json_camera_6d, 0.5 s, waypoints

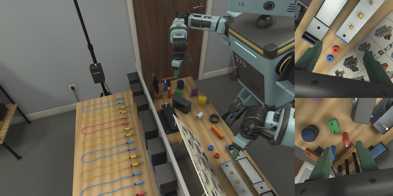R 189 -151 1199, 5 74 67, -37 64 -67, 44. L 401 224 814, 9 73 68, -76 48 -43, 76. Base. Camera 937, -9 -73 -68
{"right": {"position": [0.189, -0.151, 1.199], "rotation": [0.927, 0.215, -0.306, -0.371, 0.641, -0.672], "gripper": 0.044}, "left": {"position": [0.401, 0.224, 0.814], "rotation": [0.640, 0.481, -0.600, -0.764, 0.485, -0.426], "gripper": 0.076}, "base": [0.000, 0.000, 0.000]}

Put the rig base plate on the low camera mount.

{"right": {"position": [0.149, -0.082, 1.294], "rotation": [0.818, 0.335, -0.468, -0.568, 0.598, -0.565], "gripper": 0.044}, "left": {"position": [0.489, 0.330, 0.888], "rotation": [0.256, 0.643, -0.722, -0.963, 0.237, -0.130], "gripper": 0.076}, "base": [0.000, 0.000, 0.000]}
